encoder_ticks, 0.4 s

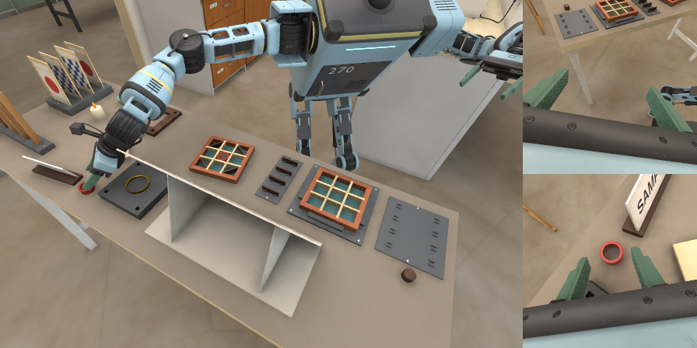R joints 128 83 -113 57 -125 57 75, 410 -891 53, 7 -71 -70, -99 -11 1, 58. L joints 9 66 46 134 -60 70 -44, 369 297 199, 36 -78 -52, -93 -32 -17, 110. Torso joints 337. Base. Camera 970 -506 623, -65 12 -75, 17 98 1
3509,2996,762,2698,623,2701,2900,58,2154,2794,2568,3578,1360,2849,1551,110,337,0,0,2048

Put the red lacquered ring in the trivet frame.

3439,2932,750,2559,714,2617,2851,58,2154,2793,2568,3578,1360,2849,1551,110,337,0,0,2048
